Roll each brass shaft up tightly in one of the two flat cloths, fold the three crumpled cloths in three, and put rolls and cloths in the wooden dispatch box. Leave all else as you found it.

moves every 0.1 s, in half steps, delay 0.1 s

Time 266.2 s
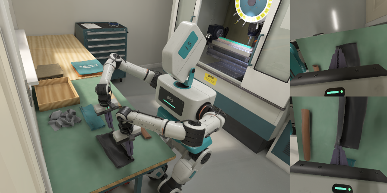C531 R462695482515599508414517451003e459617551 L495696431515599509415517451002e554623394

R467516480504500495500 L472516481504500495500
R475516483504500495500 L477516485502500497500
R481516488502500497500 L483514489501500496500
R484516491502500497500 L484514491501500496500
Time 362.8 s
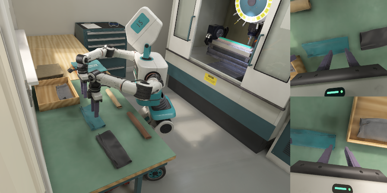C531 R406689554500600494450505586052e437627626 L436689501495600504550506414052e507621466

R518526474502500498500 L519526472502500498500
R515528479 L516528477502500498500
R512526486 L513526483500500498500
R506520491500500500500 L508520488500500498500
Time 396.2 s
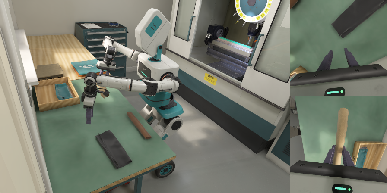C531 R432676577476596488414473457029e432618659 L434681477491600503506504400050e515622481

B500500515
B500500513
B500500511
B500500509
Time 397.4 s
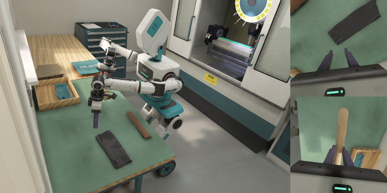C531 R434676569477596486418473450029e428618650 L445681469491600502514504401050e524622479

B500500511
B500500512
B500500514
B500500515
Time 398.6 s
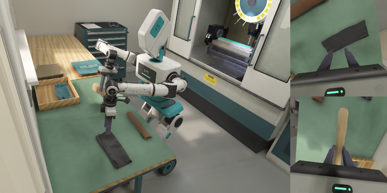C531 R439676555479596483425473440029e423618635 L463681457491600501526504404050e541622478

B500500510
B500500508
B500500505
B500500503
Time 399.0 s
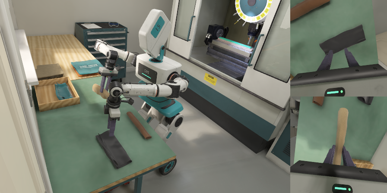C531 R440676552479596482427473438029e422618631 L467681454490600501529504405050e544622478

hold
B500500502
B500500504
B500500507
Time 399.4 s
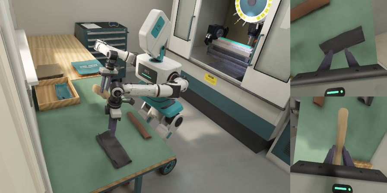C531 R441676551479596482427473437029e421618630 L468681454491600501530504405050e545622478

B500500509
B500500510
B500500512
B500500514
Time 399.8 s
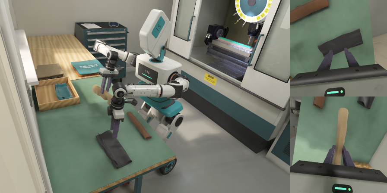C531 R442676548480596482429473435029e421618627 L472681452491600501533504406050e548622478

B500500515
B500500516
B500500516
B500500516
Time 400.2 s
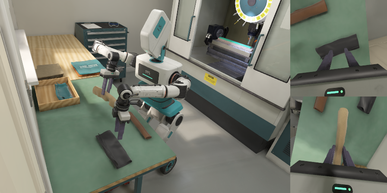C531 R445676544481596481432473432029e420618621 L479681449491600500537504407050e554622479

B500500516
B500500516
B500500515
B500500513
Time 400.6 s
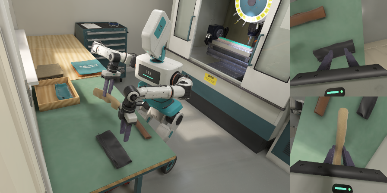C531 R448676539482596480435473429029e419618615 L487681446490600500542504409050e560622479

B500500512
B500500510
B500500508
B500500506
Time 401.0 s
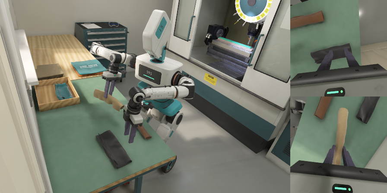C531 R450676535482596479438473426029e418618610 L493681444490600499545504411050e565622480

hold
B500500501
B500500503
B500500508
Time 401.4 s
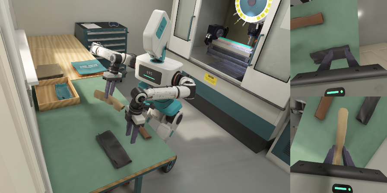C531 R451676534483596479439473426029e418618609 L495681443491600499546504411050e566622480

B500500512
B500500513
B500500513
B500500511
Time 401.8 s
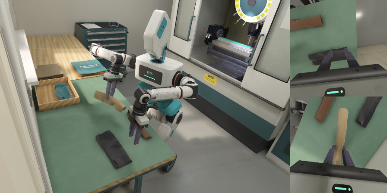C531 R453676532483596478441473424029e418618605 L500681442491600499549504413050e570622481

B500500508
hold
hold
B502500500
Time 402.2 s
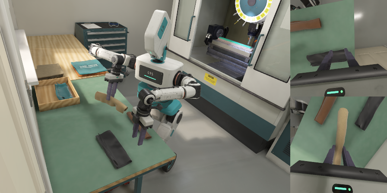C531 R455676529484596478443473422029e418618602 L504681441491600499551504414050e573622482

B505500500
B507500500
B507500500
B508500500
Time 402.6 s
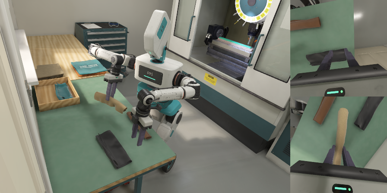C531 R454676528484596478443473422029e417618601 L502681439491600499551504414050e572622480

B509500500
B510500500
B510500500
B509500500
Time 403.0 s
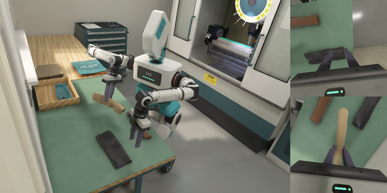C531 R451676525484596478443473422029e414618597 L500681436491600499551504414050e569622477

B509500500
B508500500
B506500500
B504500500
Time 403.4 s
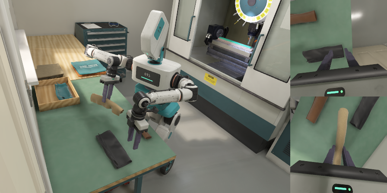C531 R449676521484596478443473422029e412618594 L498681433491600499551504414050e567622474

B503500500
hold
hold
hold
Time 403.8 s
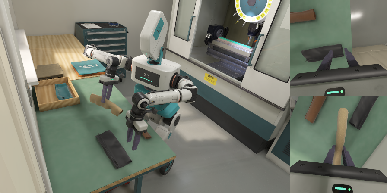C531 R448676520484596478443473422029e411618593 L497681432491600499551504414050e566622473

hold
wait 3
E493500
E470500
E440500
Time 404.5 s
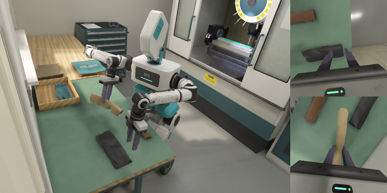C531 R448676520484596478443473422029e411618593 L497681432491600499551504414050e566622473

E415500
E409500
E426500
hold
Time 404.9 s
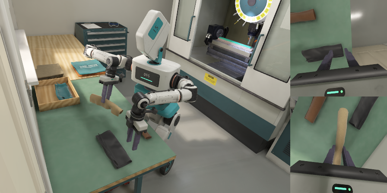C531 R448676520484596478443473422029e411618593 L497681432491600499551504414050e566622473

hold
hold
hold
hold
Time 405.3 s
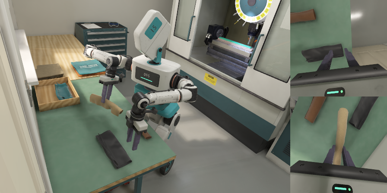C531 R448676520484596478443473422029e411618593 L497681432491600499551504414050e566622473

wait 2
R495496504
R489496510500502500500
R479496518500504500500
R468496525499504502500
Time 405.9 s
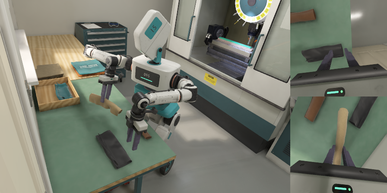C531 R446676522484596478442473423029e411619594 L497681432491600499551504414050e566622473

R456494534497506501500
R446494542500508500500
R438494546500510500500
R433496550499510502500
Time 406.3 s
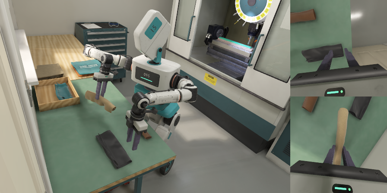C531 R436676530482596478439472426029e407621605 L497681432491600499551504414050e566622473

R431496551499510502500
R429496550499508502500e496516571
R428496547499508502500e500516568
R428494547499510502500e501520562
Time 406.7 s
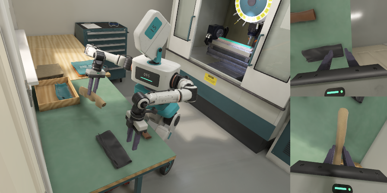C531 R420676541480596478434471431029e405626621 L497681432491600499551504414050e566622473

R428496547499510502500e504524559
R429496546499508502500e506522558
R430496544501508503500
R431496542500508504500
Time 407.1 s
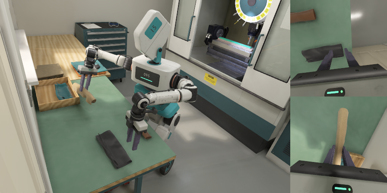C531 R404676551478595479430470436029e405631635 L497681432491600499551504414050e566622473

R434496542498508503500
R435496540498508503500
R434496539498508503500
R435498537499508502500
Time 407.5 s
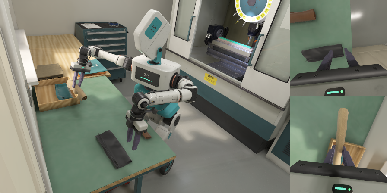C531 R388676561475595480427468440029e408636644 L497681432491600499551504414050e566622473

R435498537498508503500
R432496538498506503500
R432496538498506503500
R433498536498506503500
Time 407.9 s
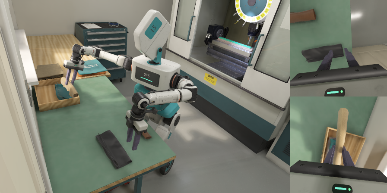C531 R373676569473594480424466444029e410639650 L497681432491600499551504414050e566622473

R432498533498508503500
R432498530498508503500
R431498528498506503500
R432500526500506504500
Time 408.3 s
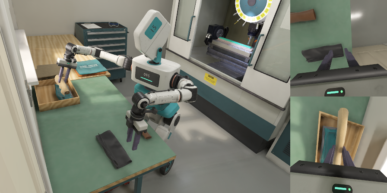C531 R358676576470593480422464449029e410640652 L497681432491600499551504414050e566622473

R443504516500506504500
R456508510498504503500
R464514508498504503500
R468520506
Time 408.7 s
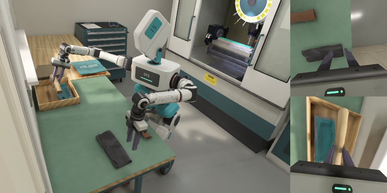C531 R345679580468593480421462452029e410640651 L497681432491600499551504414050e566622473

R472522504499502502500
R477522502e501498498
R484518499499502502500e499494497
R488512497
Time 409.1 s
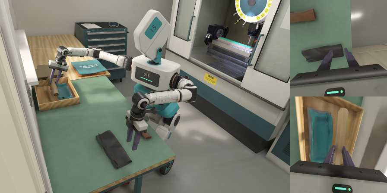C531 R339685581467592481420462453029e409640650 L497681432491600499551504414050e566622473

R494508499
R497504498
hold
hold
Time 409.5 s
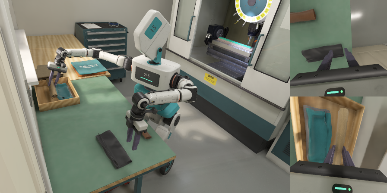C531 R338687580466592481420461454029e409640649 L497681432491600499551504414050e566622473

R502496501
hold
hold
hold
R502494501
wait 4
R501498498
R501502498
R498508499
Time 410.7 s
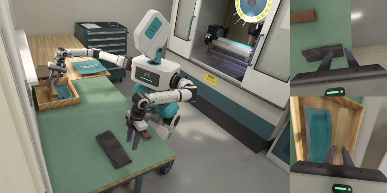C531 R338687581466592481420461454029e409640649 L497681432491600499551504414050e566622473

R497512498
R495516497
R493518496
R490518494
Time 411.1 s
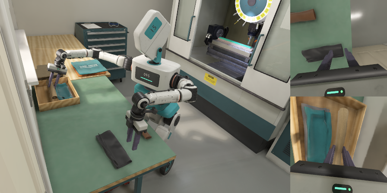C531 R337691580466592481420461454029e409641649 L497681432491600499551504414050e566622473

R486516492
R485514490
R485514490
R483512489
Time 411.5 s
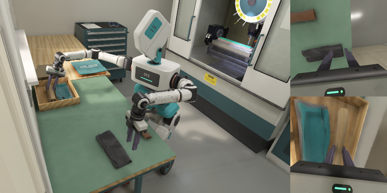C531 R334695578467592481420461454029e408641646 L497681432491600499551504414050e566622473

R483510489
R485510490
R485508490
R485508490
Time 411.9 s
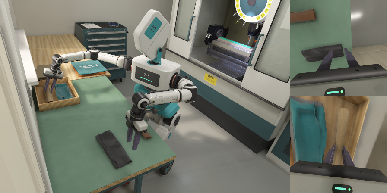C531 R330699576466592481420461454029e406641642 L497681432491600499551504414050e566622473

R485508490
R486508492
R488508493
R490506494
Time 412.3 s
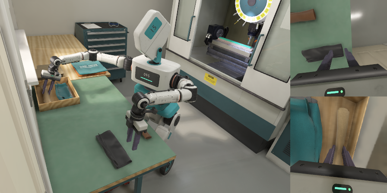C531 R326702574466592481420461454029e405641638 L497681432491600499551504414050e566622473

R493502496
R497500498
R497500498
R499500497
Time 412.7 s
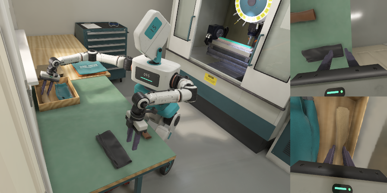C531 R325704573466592481420461454029e404641635 L497681432491600499551504414050e566622473

R501498498
hold
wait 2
R500500500500500500510
R500500500500500500505
